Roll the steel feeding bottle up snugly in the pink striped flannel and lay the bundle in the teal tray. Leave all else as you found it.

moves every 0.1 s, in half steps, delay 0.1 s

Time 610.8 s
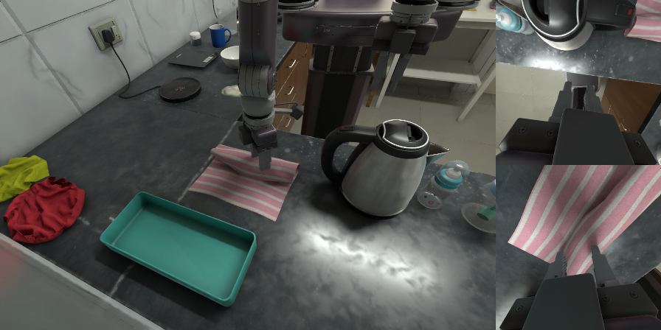C547 R502614355500600501465500594044e509490376 L571572370497600494411500545024e603461403

R481504465
R491488484
R499472501
R513470529
R526482555
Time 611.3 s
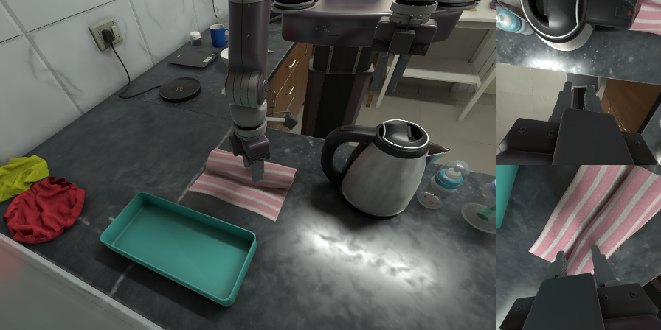C547 R498612347501600500465500594044e508491376 L571572369497600494411500545024e604461403

R535500566
R532514563
R520524539
R507526513
R503518503
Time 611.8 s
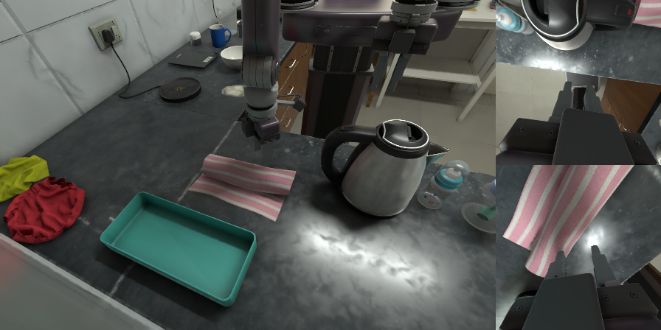C547 R505613361500600500465500594044e510487378 L571572370497600494411500545024e603461403

R501506501
hold
hold
hold
hold
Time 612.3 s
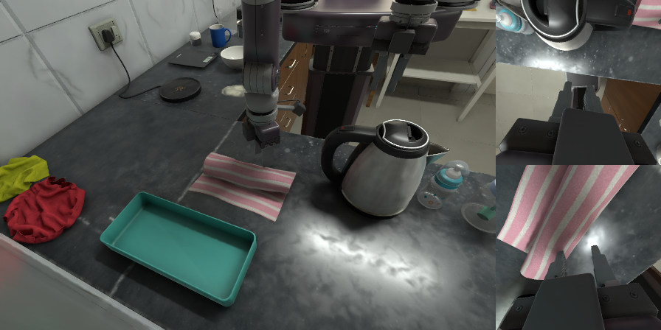C547 R505615361500600500465500594044e510490377 L571572370497600494411500545024e604461403

R499498501
hold
R500498500
hold
hold
hold
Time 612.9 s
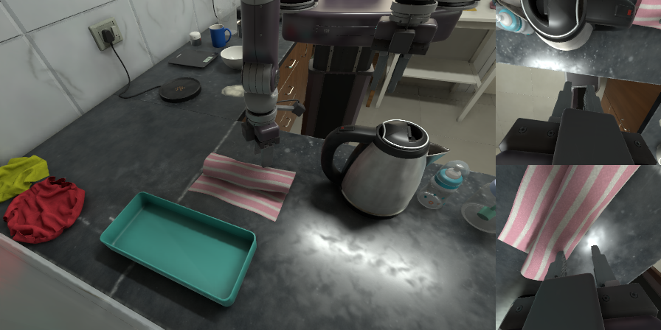C547 R505615361500600500465500594044e509490377 L571572370497600494411500545024e603461403

hold
R499480499 Le507510507
R496466493
R493482487
R492510483
R495522486
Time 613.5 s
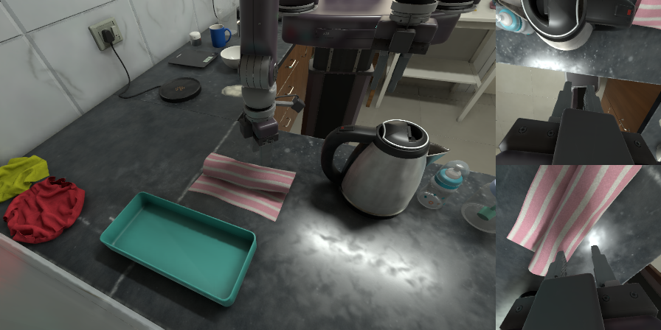C547 R503612358500600500465500594044e510487379 L571572370497600494411500545024e605462405

R499518496
R501508501
hold
hold
hold
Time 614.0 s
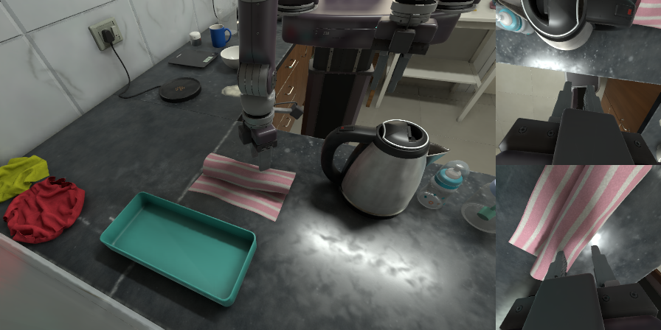C547 R503614357500600499465501594043e509490377 L571572370497600494411500545024e604462404

hold
R496506493
R488506478
R480506461
R475506447
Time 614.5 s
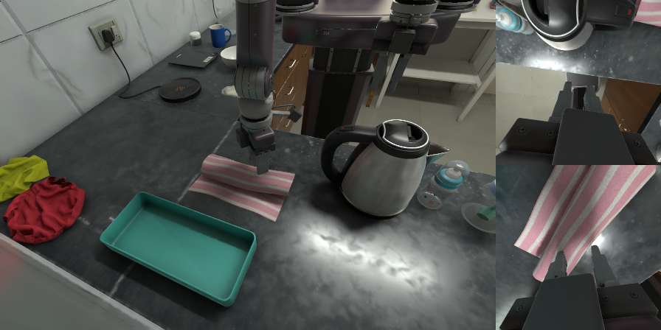C547 R501614353500600499465501594044e509491377 L571572370497600494411500545024e604462404

R471506440
R468506437
R468504437
R471504442
R477506455
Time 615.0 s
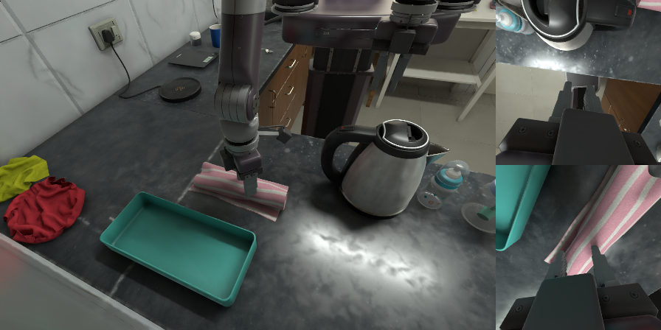C547 R494614337501600500465500594043e506498374 L571572370497600494411500545024e604462404

R484502468499500501500
R492486486
R500470500
R513470529
R526482555
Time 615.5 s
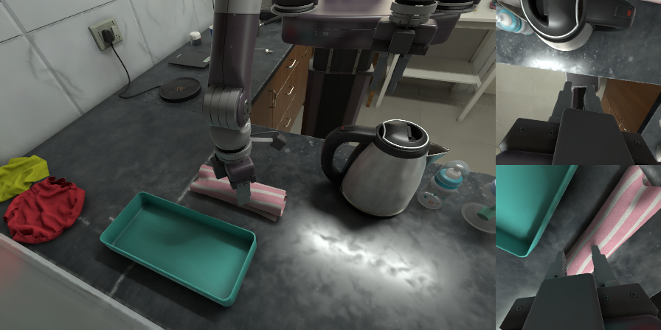C547 R491611331500600500465500594044e506501373 L571572369497600494411500545024e605462404

R533500568
R532514563
R520524539
R508528514
R503518503
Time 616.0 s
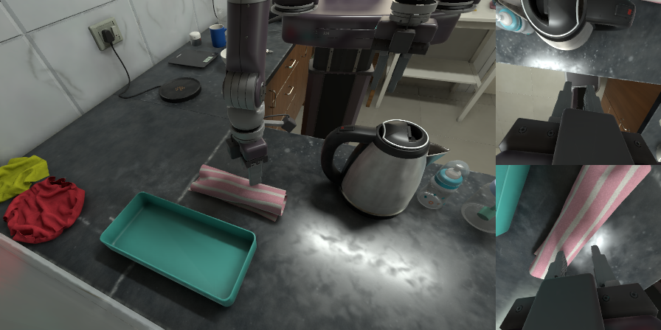C547 R497613344500600500465500594044e508493376 L571572370497600494411500545024e604462404

hold
hold
hold
hold
R495506491
R488506478
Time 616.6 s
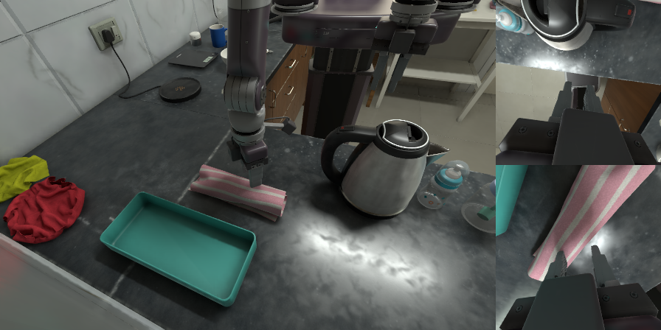C547 R497614344500600499465501594043e507495375 L571572370497600494411500545024e604462404

R481506463
R475508450
R470508441
R471508440
R470508441
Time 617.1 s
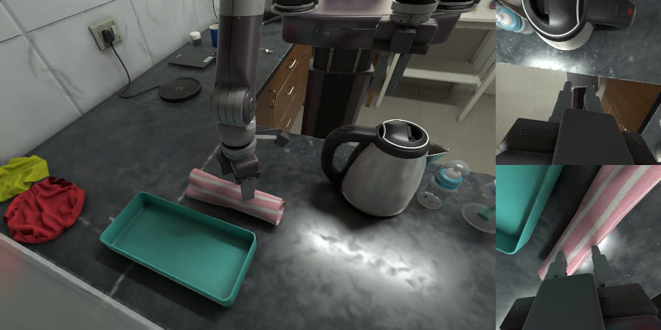C547 R492614332500600499465501594044e506501373 L571572370497600494411500545024e604462404

R471506445
R479506457
R487504471
R492488486
R496472498497504500536
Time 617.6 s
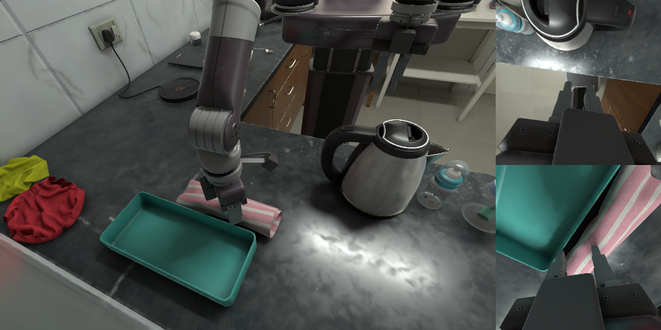C547 R486614319500600500465500594044e504514370 L571572370497600494411500545024e604462404

R502472511490522501500
R508484523482540501500
R508492529479550501500
R505494528479552501500
R506494527479552501500
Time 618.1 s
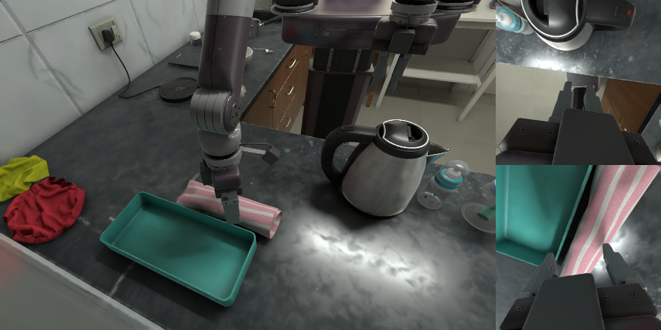C547 R486610322498599490490510599080e504502373 L571572370497600494411500545024e605462405

R506494527479550501500
R506494524482544501500
R504494521484538501500
R501496518486532502500
R502498511490520501500
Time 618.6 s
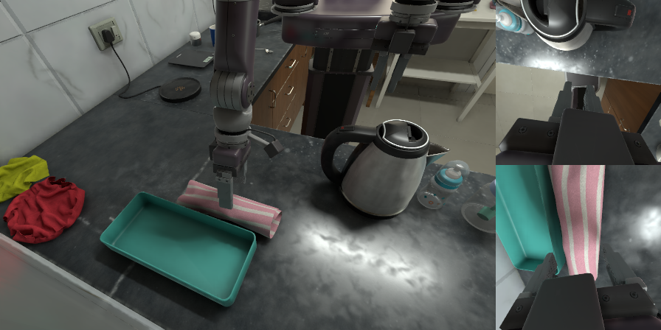C547 R486609329490596475532527591080e505493377 L571572370497600494411500545024e604462404

hold
hold
hold
R499522496
R496544490
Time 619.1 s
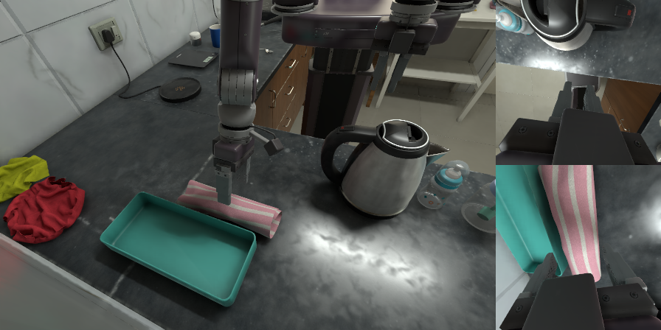C547 R487609330487595472539531586080e506493378 L571572369497600494411500545024e604462404

R493552487
R493548487
R496536490
R497522494
hold
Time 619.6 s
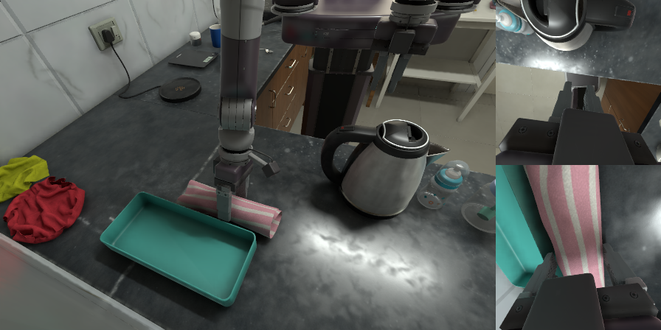C547 R485622327487595472540531587080e504505374 L571572369497600494411500545024e605462404

R500500500
hold
R501498501500500500460
R501498501500500500460
R501498501500500500460
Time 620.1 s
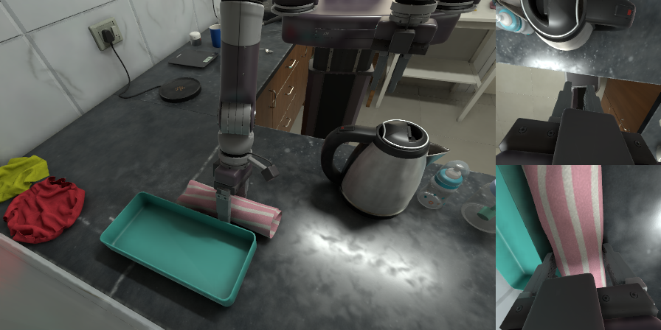C547 R485623326487595472539531586080e504507374 L571572370497600494411500545024e605462404

R503498503500500500490
R503492503500500500490
R501456501500500500490
R500416497
R497396491
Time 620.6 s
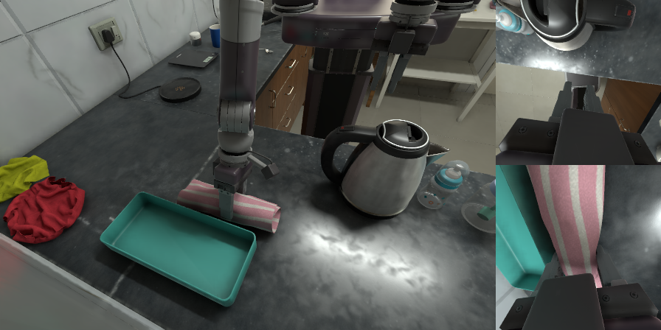C547 R485620326487595472540531586055e504503374 L571572369497600494411500545024e605462404

R498400489
R497436491
R500476497
hold
R500496500
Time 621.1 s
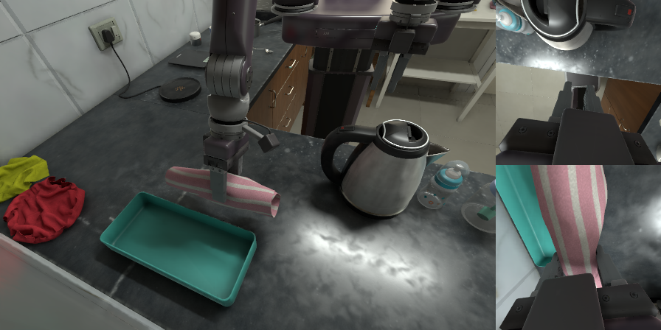C547 R484601324487595472540531586055e506489378 L571572370497600494411500545024e604462404

hold
hold
hold
hold
R467496473497500503500
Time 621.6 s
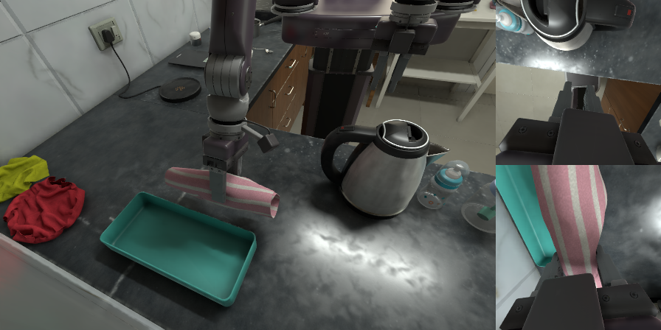C547 R484601324487595472540531586055e506489378 L571572370497600494411500545024e605462404

R431494444494500503500
R415494432493500504500
R415498432491500505500
R423512435491500505500
R431530438491500505500
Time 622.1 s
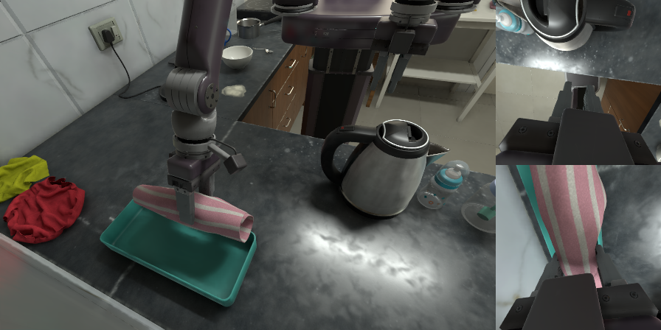C547 R468601310486594468539535585055e499500376 L571572369497600494411500545024e605462404

R451560450
R471580466
R490570493500500500500
R502546511506500497500
R511524520510500496500
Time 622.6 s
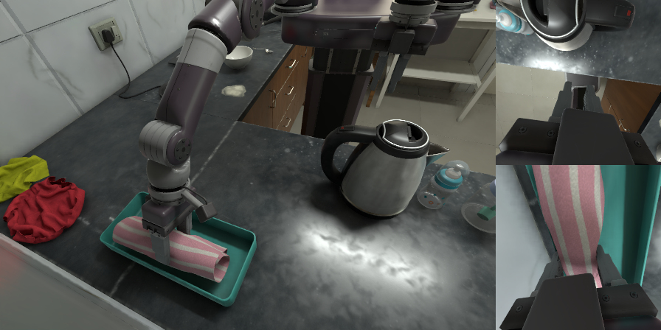C547 R457617299485593466538537585055e494532375 L571572369497600494411500545024e605462405

R512516522510500496500
R508510514
R505510509
R503506506
hold
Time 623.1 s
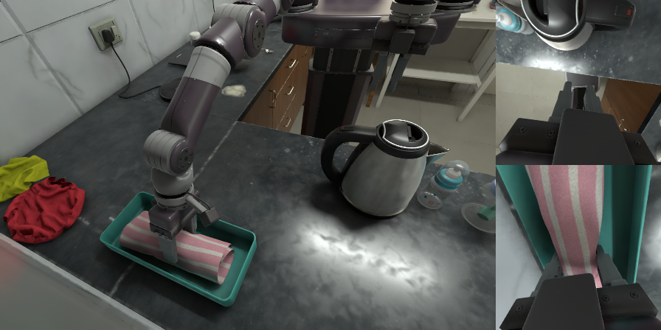C547 R458622302487595471539532586055e495540376 L571572370497600494411500545024e605462404

hold
hold
hold
R504506504503500500515
hold
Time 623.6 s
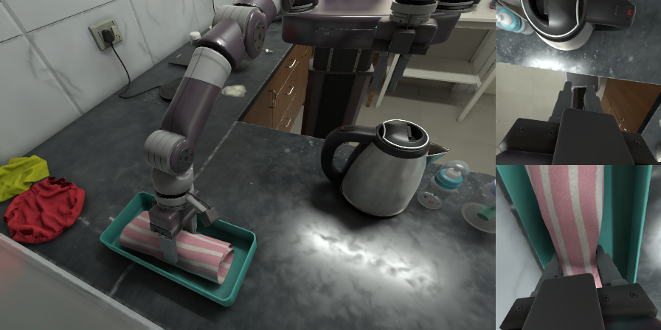C547 R458622302487595471539532586055e495541376 L571572370497600494411500545024e604462404

hold
hold
R504482507
R505452509
R507426513
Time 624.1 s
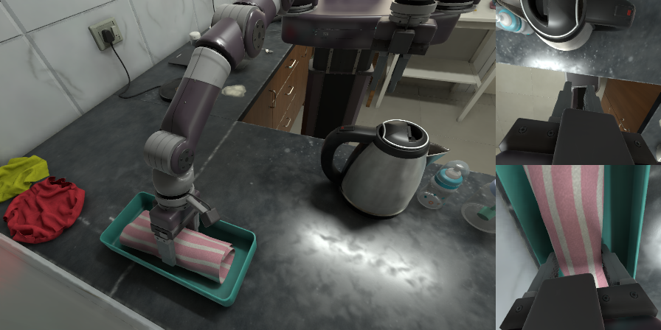C547 R458621303487595472539531587070e495540376 L571572370497600494411500545024e605462405

R511416517
R513412523500500500524
R520420539
R526432555501500499500
R532440566
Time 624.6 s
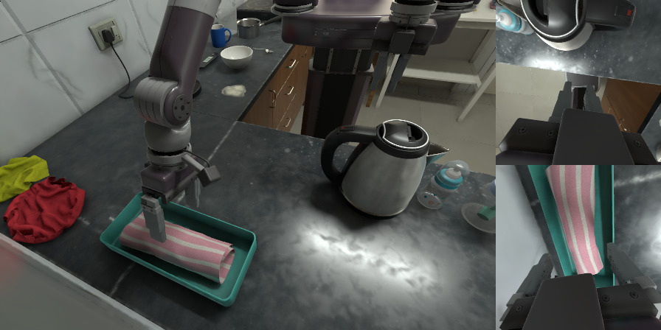C547 R461600310487595471539532586094e495507376 L571572369497600494411500545024e604462404

R532448566
R523468542
R509488516
hold
hold
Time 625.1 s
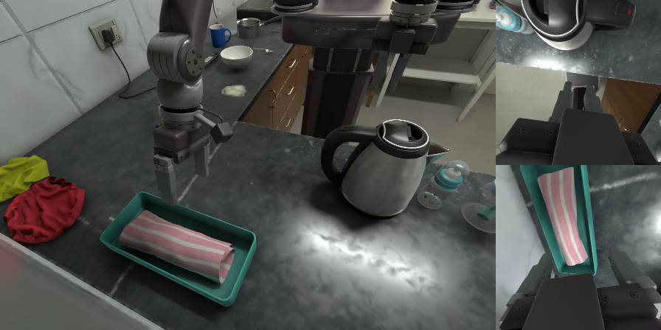C547 R466592320487595472539531587094e498489382 L571572370497600494411500545024e604462404

hold
hold
hold
hold
hold
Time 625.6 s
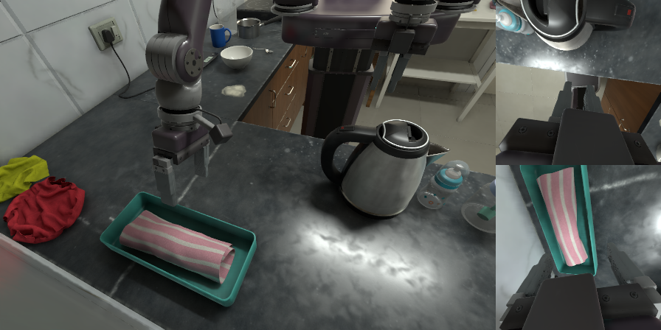C547 R466592320487595472539531587094e497489382 L571572370497600494411500545024e605462404

hold
hold
hold
hold
hold
hold
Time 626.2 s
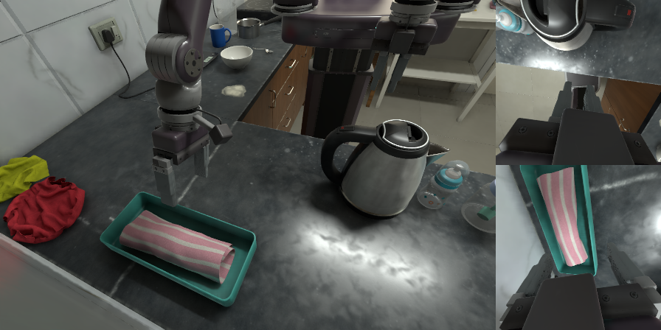C547 R466592320487595472539531587094e497489382 L571572370497600494411500545024e605462404

hold
hold
hold
hold
hold
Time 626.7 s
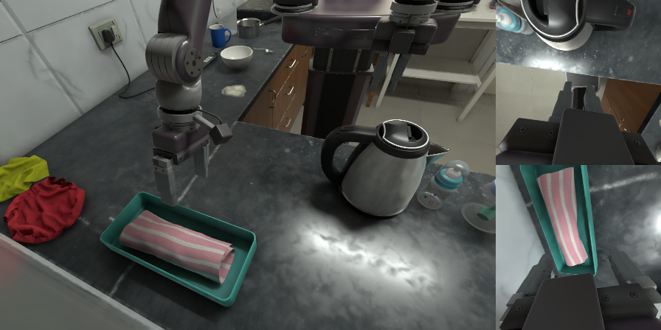C547 R466592320487595472539531587094e497489382 L571572370497600494411500545024e605462404

done
